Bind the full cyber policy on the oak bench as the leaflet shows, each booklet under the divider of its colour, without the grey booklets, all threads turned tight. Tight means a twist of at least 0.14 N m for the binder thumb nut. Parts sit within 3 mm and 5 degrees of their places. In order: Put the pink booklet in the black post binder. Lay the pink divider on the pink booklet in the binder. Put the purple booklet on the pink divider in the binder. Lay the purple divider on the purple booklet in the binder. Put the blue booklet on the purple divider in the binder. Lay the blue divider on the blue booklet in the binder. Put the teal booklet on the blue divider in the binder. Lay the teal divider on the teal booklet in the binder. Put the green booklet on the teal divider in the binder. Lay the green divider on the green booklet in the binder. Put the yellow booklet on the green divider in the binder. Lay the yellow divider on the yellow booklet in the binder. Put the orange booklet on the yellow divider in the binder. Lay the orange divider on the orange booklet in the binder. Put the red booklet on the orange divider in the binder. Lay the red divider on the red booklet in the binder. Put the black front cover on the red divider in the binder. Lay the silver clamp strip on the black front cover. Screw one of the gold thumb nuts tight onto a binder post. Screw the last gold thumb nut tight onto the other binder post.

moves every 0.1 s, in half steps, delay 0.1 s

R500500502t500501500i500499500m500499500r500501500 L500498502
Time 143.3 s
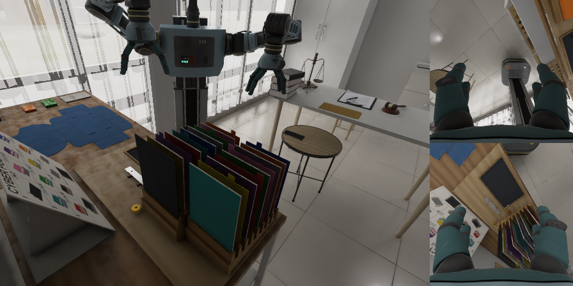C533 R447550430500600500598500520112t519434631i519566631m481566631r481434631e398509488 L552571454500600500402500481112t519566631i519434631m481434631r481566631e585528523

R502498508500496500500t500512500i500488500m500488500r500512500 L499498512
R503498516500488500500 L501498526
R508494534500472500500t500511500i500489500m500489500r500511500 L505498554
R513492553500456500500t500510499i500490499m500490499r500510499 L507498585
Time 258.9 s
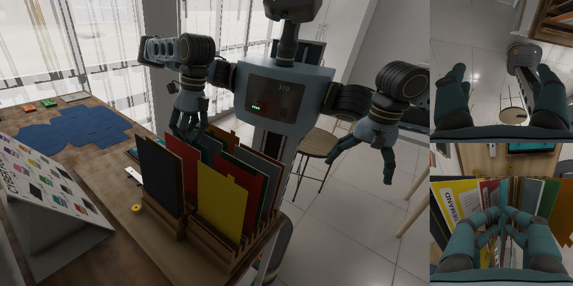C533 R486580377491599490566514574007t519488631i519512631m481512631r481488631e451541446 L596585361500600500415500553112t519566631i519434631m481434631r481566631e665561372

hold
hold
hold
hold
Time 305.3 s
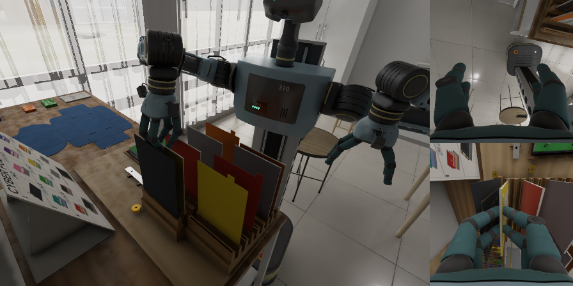C533 R470577363491599489566514573000t519494630i519507631m481507631r481494630e454540441 L596586361500600500415500553112t519566631i519434631m481434631r481566631e665561372

R500482502502500498500t500523486i500467476
R500464504504500496500
R496444504506500494500
R485434513504500492500
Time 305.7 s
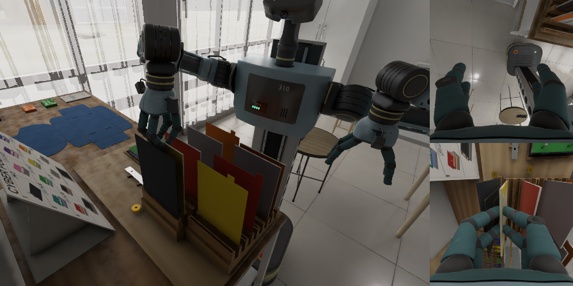C533 R470574363493599491566511574000t519494630i519507630m481507631r481494631e455539440 L596585361500600500415500553112t519566631i519434631m481434631r481566631e665561372

R466436530501500488500
R443450553495500486500
R420462576489500481500
R403474589483500479500
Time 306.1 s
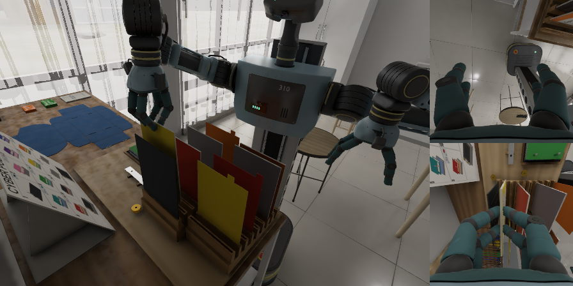C533 R464563369500600491567507574000t519494630i519507630m481507630r481494631e455537443 L597586361500600500415500553112t519566631i519434631m481434631r481566631e665561372

R397478595481500479500
R397480595481500479500
R399480593483500479500
R399480593483500479500
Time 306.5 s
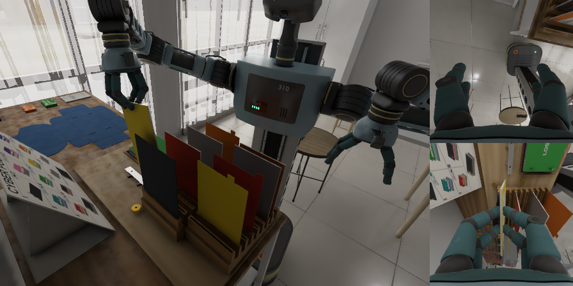C533 R446559385513597479568506573000t519494630i519507630m481507630r481494631e446542461 L596585361500600500415500553112t519566631i519434631m481434631r481566631e665561372

R401482593483500479500e488520573
R411488587485502477500
R432500576491508473500
R459516562498512470500
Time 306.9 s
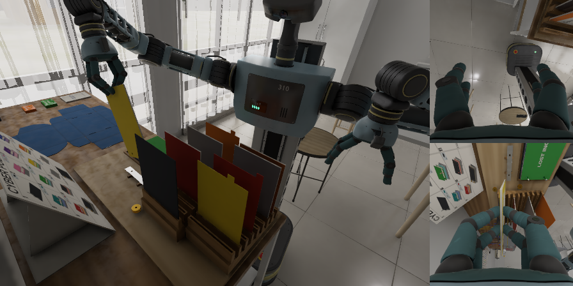C533 R430557400526592470569504572000t519494630i519507630m481507630r481494631e443546475 L596585361500600500415500553112t519566631i519434631m481434631r481566631e665561372

R483532549504516464500
R498540542508518462500
R506544540512520461500
R508546540512520459500
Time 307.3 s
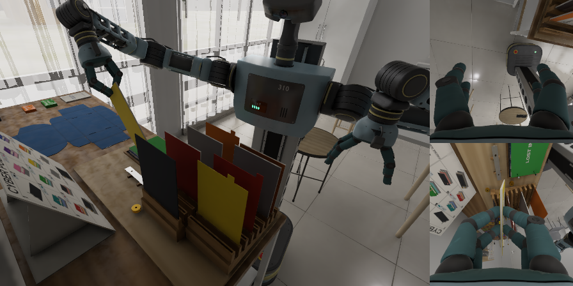C533 R427562409542585468575487565000t519494630i519507630m481507630r481494631e442551482 L596585361500600500415500553112t519566631i519434631m481434631r481566631e665561372

R508546538512520459500
R508548538510520458500
R508548538510520458500
R508548538512520459500t499522487r500533476
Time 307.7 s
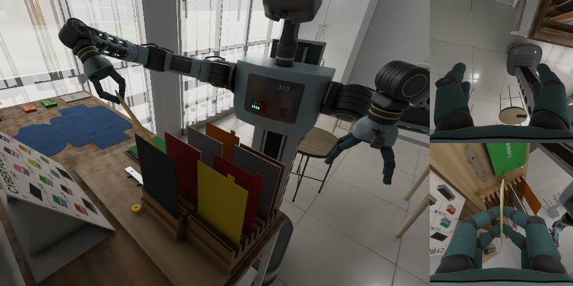C533 R428571416558574467576464554000t519494630i519507630m481507630r481494630e442556488 L596585361500600500415500553112t519566631i519434631m481434631r481566631e665561372

R508546538512520459500
R508546538512520459500
R508548540510520458500
R508548540510520460500
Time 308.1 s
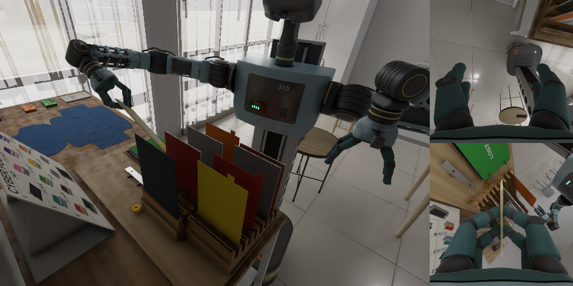C533 R430579422571560464570442541000t518494630i519507630m481507631r481494630e444560494 L596585361500600500415500553112t519566631i519434631m481434631r481566631e665561372

R508548540510520460500
R508548538512520459500
R508548538512520459500
R510548539510520458500
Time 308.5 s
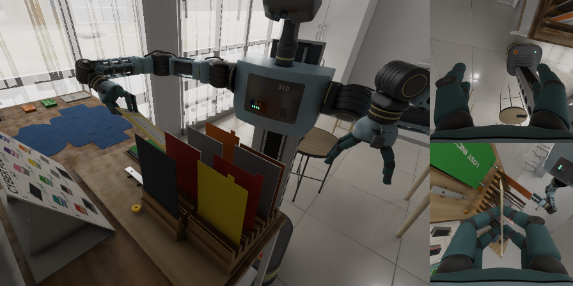C533 R431587429579544457558423528000t518494630i519507630m481507631r481494630e446563501 L596585361500600500415500553112t519566631i519434631m481434631r481566631e665561372

R510548541510520460500
R510546541510520460500
R510546541510520460500
R510548539512520459500
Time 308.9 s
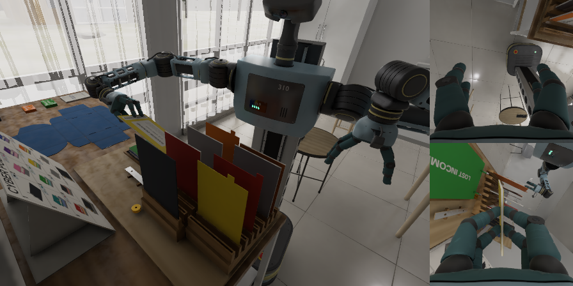C533 R433596435582527449540410517000t518494630i519508631m481507631r481494630e448565506 L596585361500600500415500553112t519566631i519434631m481434631r481566631e665560372

R510548539512520459500
R510548539512520459500
R512548541510520460500
R512548537510518464500
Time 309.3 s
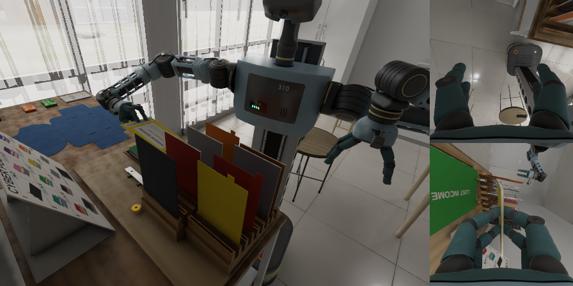C533 R434604442580510440517402506000t518494630i519508631m481507631r481494630e450566509 L596585361500600500415500553112t519566631i519434631m481434631r481566631e665560372

R510546531508516470500
R507540520505510478500
R505530510503506488500t500521488r500532476
R504520504
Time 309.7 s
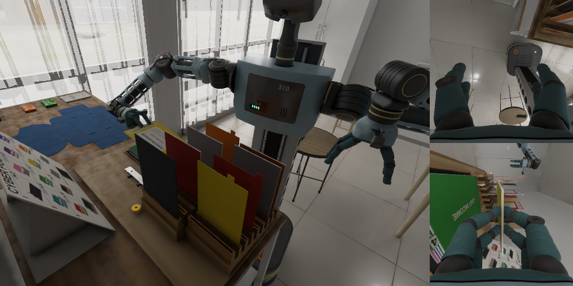C533 R435612446575499434500400502000t518494630i519508631m481508631r481494630e450567509 L596585361500600500415500553112t519566631i519434631m481434631r481566631e665560372

hold
hold
hold
hold
hold
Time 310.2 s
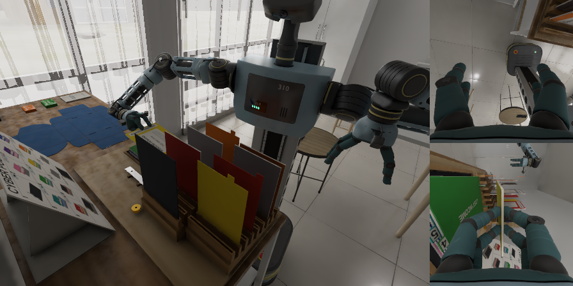C533 R435614447574498433499400501000t519494630i519508631m481508631r481494630e449568508 L596585361500600500415500553112t519566631i519434631m481434631r481566631e665560372

R500500506
R499504514502500502500
R497508524502500504500
R496512528504500504500
R497512526504500504500
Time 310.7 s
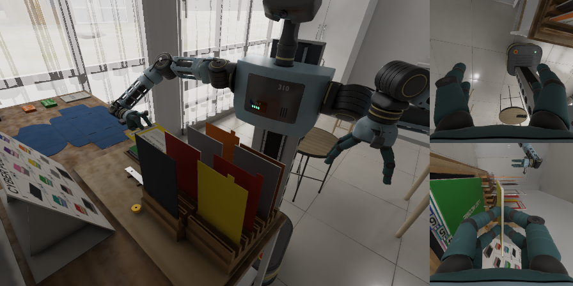C533 R435615449574500433500400500000t519494630i519508631m481508631r481494630e450568508 L596585361500600500415500553112t519566631i519434631m481434631r481566631e665560372

R497510522
R499506514502500502500i500466475m500465474
R502506506
R502526502500500502500
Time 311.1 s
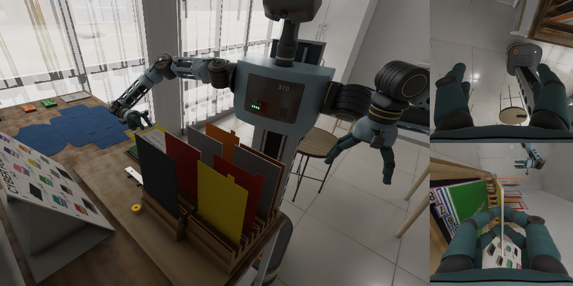C533 R434617453574503433502400498000t519494630i519508631m481508631r481494630e450568508 L596585361500600500415500553112t519566631i519434631m481434631r481566631e665560372

R502546500500500502500
R502542500
hold
R504506502
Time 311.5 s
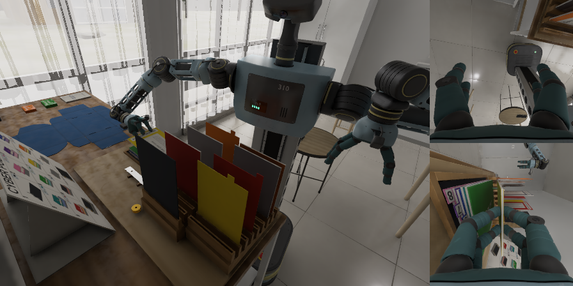C533 R434624452574503433502400498000t519494630i519508631m481508631r481494630e448570505 L596585361500600500415500553112t519566631i519434631m481434631r481566631e665560372

hold
hold
R502498500502500502500
hold
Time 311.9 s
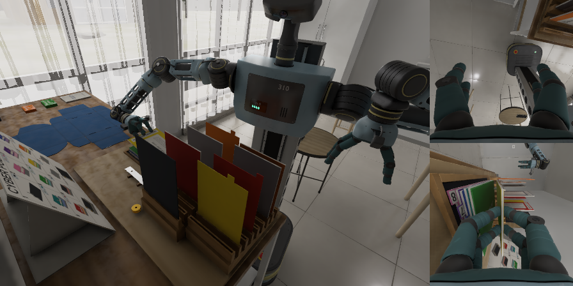C533 R434624453574504433503400498000t519494630i519508631m481508631r481494630e448571504 L596585361500600500415500553112t519566631i519434631m481434631r481566631e665560372

R500498500504500504500
R502498500
R502498500502500504500
hold
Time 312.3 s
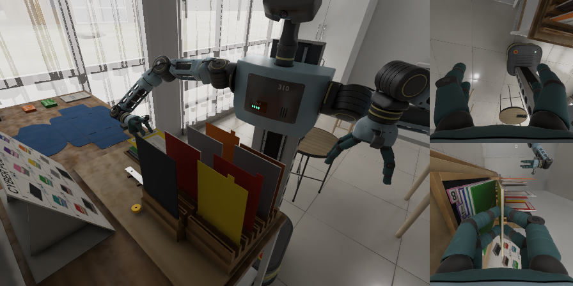C533 R434624452574507433505400496000t519494630i519508631m481508631r481494630e448570505 L596585361500600500415500553112t519566631i519434631m481434631r481566631e665560372

hold
hold
R502498502500500500500t500511495i500481490m500480489r500518490
Rt500500501i500501500m500499500r500500499
Rt500498500i500502500m500502500r500498500
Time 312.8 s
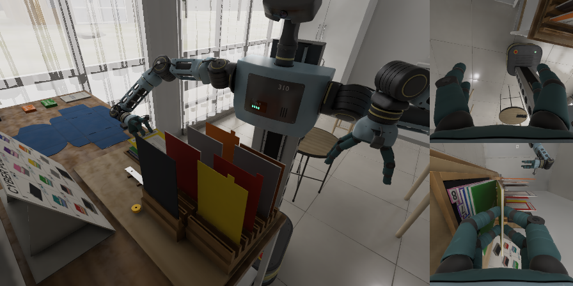C533 R434624452574508433506400495000t519494630i519508631m481508631r481494630e448570505 L596585361500600500415500553112t519566631i519434631m481434631r481566631e665560372

Rt500497500i500503500m500503500r500497500
R502500500i500501499m500502499
hold
hold
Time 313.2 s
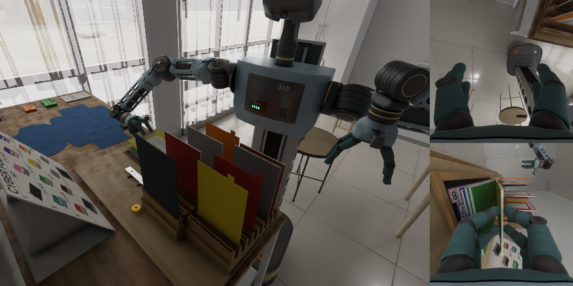C533 R434624452574508433506400495004t519491631i519511631m481511631r481490630e448570505 L596585361500600500415500553112t519566631i519434631m481434631r481566631e665560372

hold
R502498500502500502500t500500499
R502498500506500506500
R504498500511500513500
R506500500519500521500
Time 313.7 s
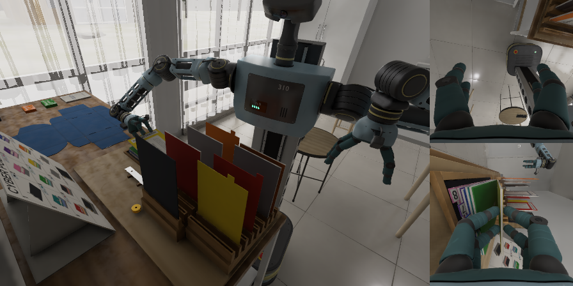C533 R434624452574511433508401493004t519490630i519511630m481511631r481490630e449569506 L596585361500600500415500553112t519566631i519434631m481434631r481566631e665560372

R506500498526500529500
R504500498530500536500
R504498498532500538500t500500501
R502498498532500536500
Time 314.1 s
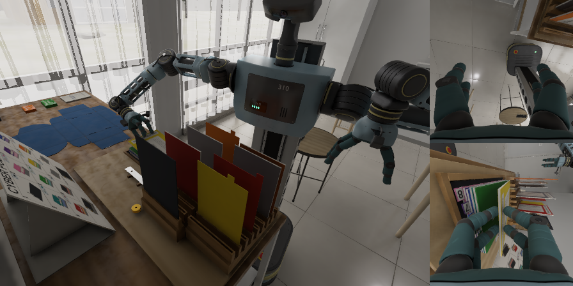C533 R435625452570534437525406478005t519490630i519511630m481511631r481490630e452565513 L596585361500600500415500553112t519566631i519434631m481434631r481566631e665560372

R496498504528500532500
R485498515521500525500
R475496527513500515500
R464490534t500501499
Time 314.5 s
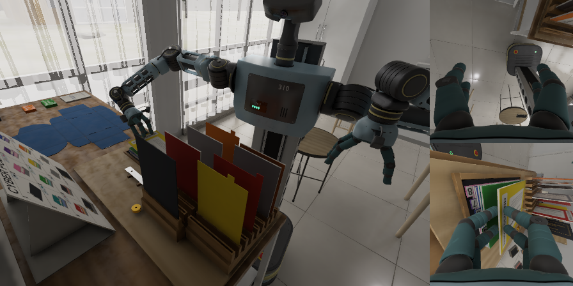C533 R433626453562555444541417463005t519490631i519511630m481511631r481490631e457560519 L596585361500600500415500553112t519566631i519434631m481434631r481566631e665560372

R467474526502496506500
R482452507500490508500t500499500r500499500
R501432476499482516500
R521422445499472524500t500498501i500501501
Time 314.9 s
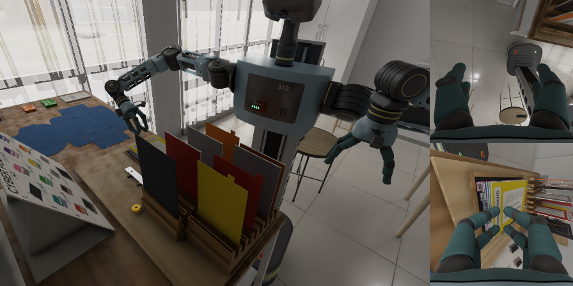C533 R428621457561559447546419463005t519490630i519511630m481511631r481490631e457560519 L596585361500600500415500553112t519566631i519434631m481434631r481566631e665560372

R534418424498464532500r500499501
R541418412498458536500e487508485
R543420408496458536500t500499500
R543420406496456536500
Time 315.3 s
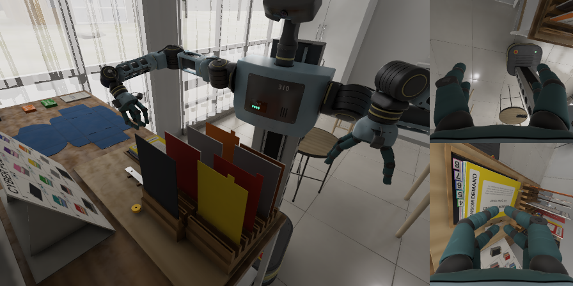C533 R433607444559571460568430476007t519489631i519512631m481511631r481488631e457559518 L596585361500600500415500553112t519566631i519434631m481434631r481566631e665560372

R543420406496456536500
R543420408496456536500
R545420408496458536500m500501501
R545422408496458536500
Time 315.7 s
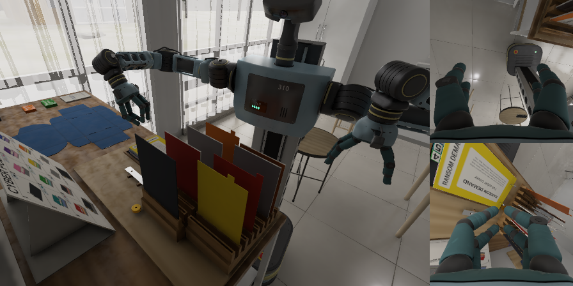C533 R440593427550583474585447498008t519488631i519512631m481511631r481488631e450561509 L596585361500600500415500553112t519566631i519434631m481434631r481566631e665560372

R545422408496458536500
R545422408496458538500
R545422408496458538500e477474371
R545422408496458538500e489462373
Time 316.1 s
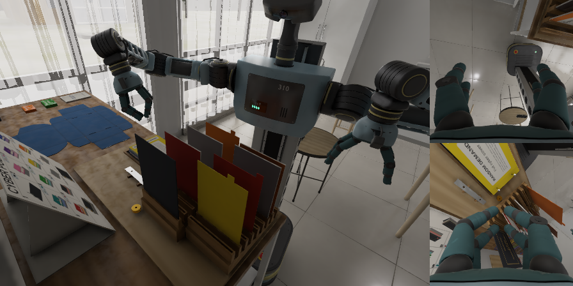C533 R447580411536592484592468522008t519488631i519512631m481513631r481488631e443562490 L596585361500600500415500553112t519566631i519434631m481434631r481566631e665560372

R547424408496458536500e502442380
R551428409498458534500e516426389
R561442407498462532500e527418399
R577460404496468530500e537416408
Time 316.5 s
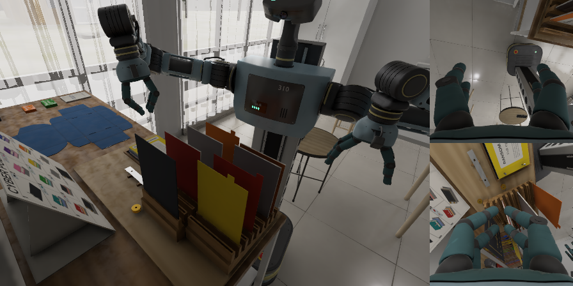C533 R454567394518598491588488546008t519488631i519512631m481513631r481488631e442553468 L596585361500600500415500553112t519566631i519434631m481434631r481566631e665561372

R591480401497472526500e547422412
R602494397497476522500e555438407
R606504396497478518500e564456399
R608506394495480518500
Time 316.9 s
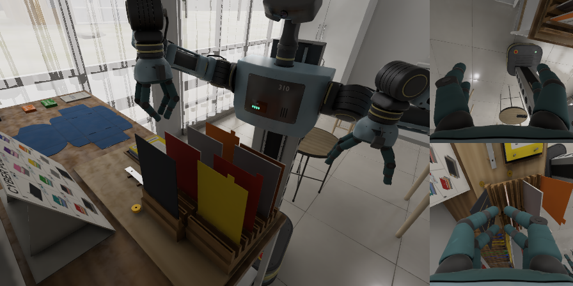C533 R470563376504600492580501561008t519488631i519512631m481513631r481488631e450539451 L596585361500600500415500553112t519566631i519434631m481434631r481566631e665560372

R610508394495480516500
R610510396495480516500
R601520405497482514500
R587534419495486512500
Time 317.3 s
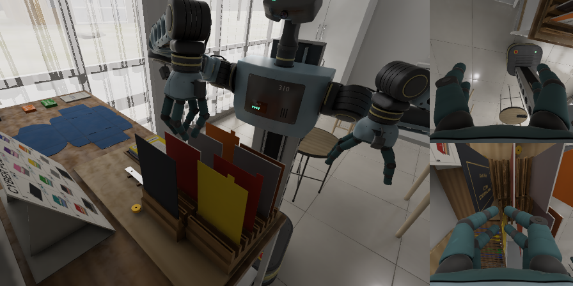C533 R489564357495600492571510570008t519488631i519512631m481513631r481488631e464534432 L596585361500600500415500553112t519566631i519434631m481434631r481566631e665561372

R565548441496490508500
R540558464
R519556483
R506548494
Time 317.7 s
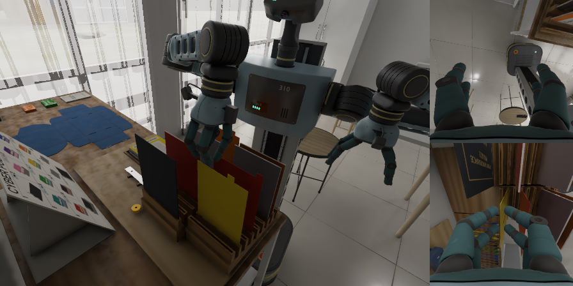C533 R500572347490599490566514574008t519488631i519512631m481513631r481488631e476536421 L597586361500600500415500553112t519566631i519434631m481434631r481566631e665561372

R502536500
R500524502
R500514502
R498506504
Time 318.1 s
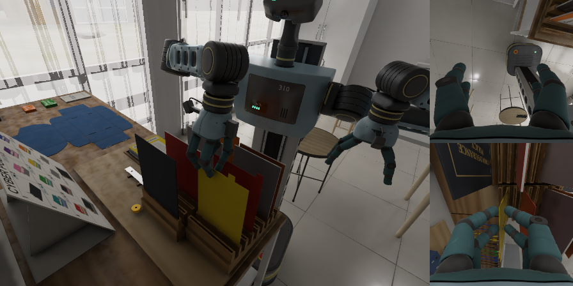C533 R501578346490599490566514574008t519488631i519512631m481513631r481488631e475539420 L596585361500600500415500553112t519566631i519434631m481434631r481566631e665561372

R498502504
hold
hold
hold
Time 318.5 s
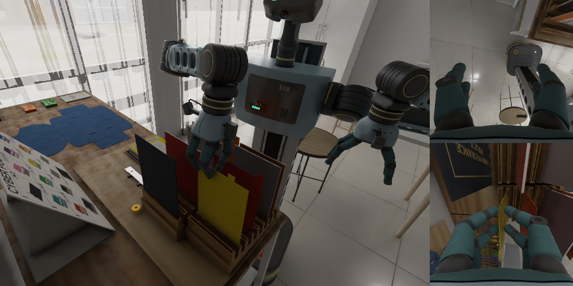C533 R500579346491599490566514574008t519488631i519512631m481513631r481488631e475539421 L596585361500600500415500553112t519566631i519434631m481434631r481566631e665561372

hold
hold
R498500504
hold
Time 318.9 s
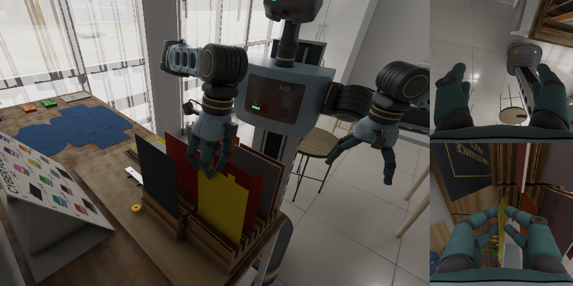C533 R500579346491599490566514574008t519488631i519512631m481513631r481488631e475539421 L596586361500600500415500553112t519566631i519434631m481434631r481566631e665561372

hold
R500498504
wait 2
Rt500505500i500494500m500494500r500506500
hold
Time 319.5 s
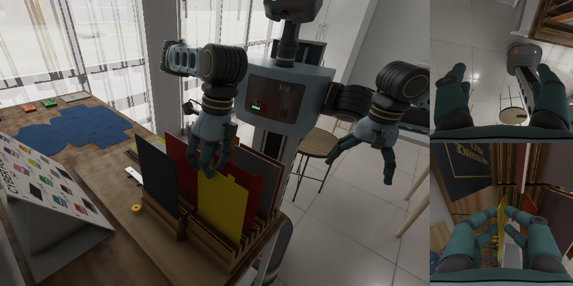C533 R500579346491599490566514574008t519488631i519512631m481512632r481488631e474539421 L596586361500600500415500553112t519566631i519434631m481434631r481566631e665561372

Rm500494499r500506499
Rt500505500i500495499m500495499r500504499
R500494504t500508496i500486493m500486493r500514493
R500482504502500498500t500516490i500474483m500474483r500527483
R498462506504500496500t500522485i500465474m500465474r500535474
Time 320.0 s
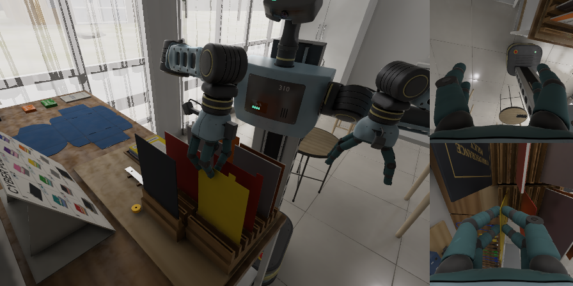C533 R500579346491599490566514574000t519493631i519507632m481507631r481493631e475539421 L596586361500600500415500553112t519566631i519434631m481434631r481566631e665561372

R494442508506500492500i500467475m500467475
R479434519505500490500t500521487i500468476m500468477
R456440540501500488500
R428454564495500486500
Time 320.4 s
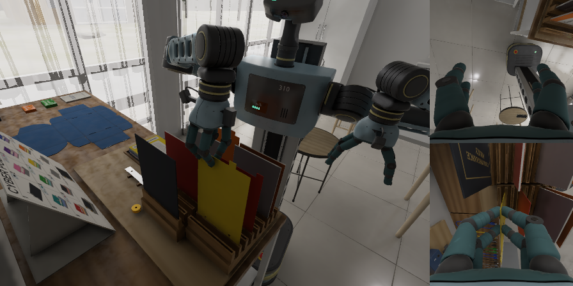C533 R499571347495600493566509574000t519494630i519505630m481505630r481495631e476536421 L597586361500600500415500553112t519566631i519434631m481434631r481566631e665561372

R405470585491500483500
R393480598487500481500
R386486604485500481500
R386488604485500481500
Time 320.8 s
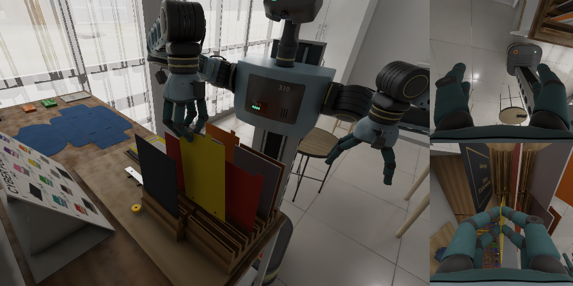C533 R485564359504599487567507574000t519494630i519505630m481506630r481495631e460537435 L596585361500600500415500553112t519566631i519434631m481434631r481566631e665561372

R388488604485500481500
R386488604485500481500e443536625
R386488604487500481500e459534622
R386488604487500481500
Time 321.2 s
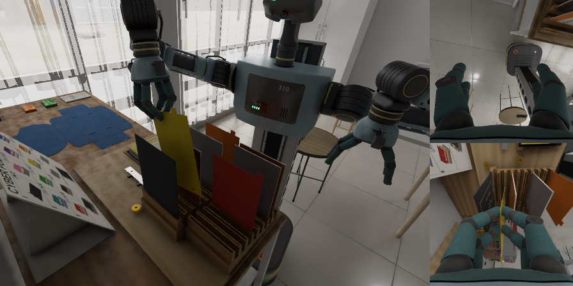C533 R466562377515596477568507573000t519494630i519505630m481506630r481495631e446543457 L596585361500600500415500553112t519566631i519434631m481434631r481566631e666561372

R388490604485500481500
R388490604485500481500
R386488604485500481500
R388490602487500481500
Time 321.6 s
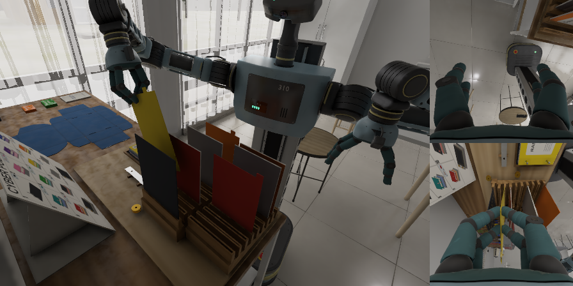C533 R446560395526591468569506573000t519494630i519505630m481506630r481495631e442549477 L596585361500600500415500553112t519566631i519434631m481434631r481566631e665561372

R395492598487502481500
R415502590491504477500
R442516575498510472500
R473532559506514466500
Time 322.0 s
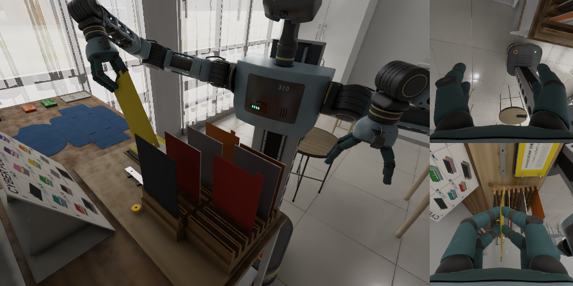C533 R428558412537584460570504571000t519494630i519505630m481506630r481495631e443554487 L596585361500600500415500553112t519566631i519434631m481434631r481566631e665561372

R496544546512518463500
R510550541516520459500
R514552537516522457500
R516552537516522455500
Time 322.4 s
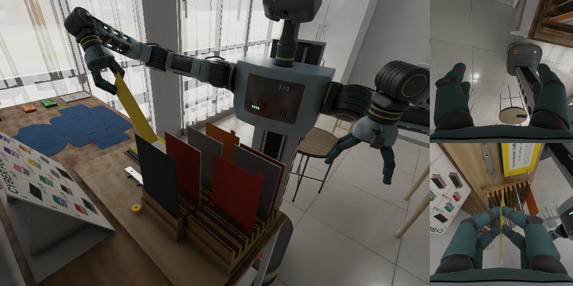C533 R425565421551576460575484564000t519494630i519505630m481506630r481495631e444557493 L596585361500600500415500553112t519566631i519434631m481434631r481566631e665561372

R516552537516520457500
R516552537516520457500
R516552537516520457500
R518552537516520455500
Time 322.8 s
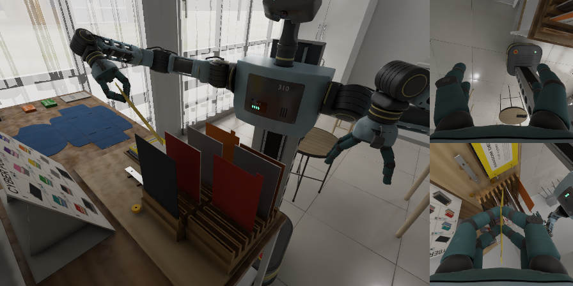C533 R428574427564565459575458551000t519494629i519505630m481506630r481495631e446561500 L596585361500600500415500553112t519566631i519434631m481434631r481566631e665561372

R518552539516520455500
R516552539516520457500
R516554537516522457500
R518554537516522457500
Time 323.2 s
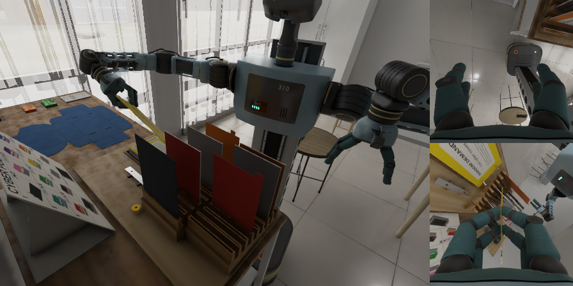C533 R431583433575549456566434536000t519495629i519505630m481506630r481495631e449563507 L596585361500600500415500553112t519566631i519434631m481434631r481566631e665561372

R518554537516520457500
R518552537514520457500
R518552537516520457500
R518552539516522457500
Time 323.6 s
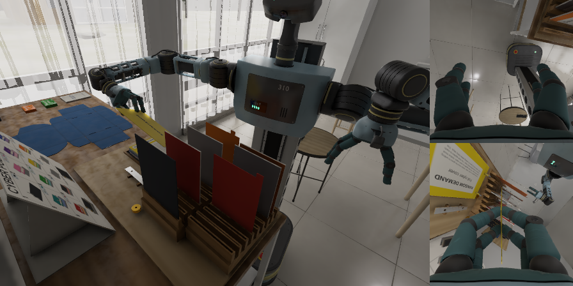C533 R434593439580533449549416522000t519495629i519505630m481506630r481495631e452563512 L596585361500600500415500553112t519566631i519434631m481434631r481566631e665561372

R518554539516522457500e513508519 Le502500500
R518554539516520457500
R520552537516520457500
R518552535514518461500
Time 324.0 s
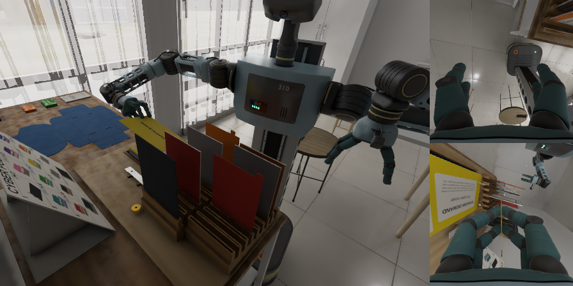C533 R437602446579516441526404508000t519495629i519505630m481506630r481495631e454564515 L596585361500600500415500553112t519566631i519434631m481434631r481566631e665560372

R516552529512516467500
R511546523509510478500
R507534512507506488500
R504520506
